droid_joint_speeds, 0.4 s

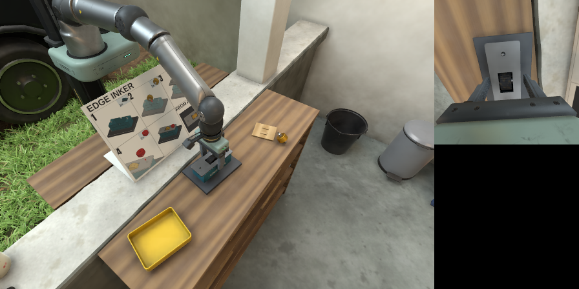R joints -1 78 -15 41 16 62 87, 751 -53 58, 0 0 -100, -99 13 0, 72. Torso joints 565. Base. Camera 1079 -460 732, -40 53 -75, 80 60 0

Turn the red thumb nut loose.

[-0.07, -0.20, -0.07, 0.12, 0.04, 0.10, 0.31, 0.35, 0.000, 0.000, 0.000, 0.000]
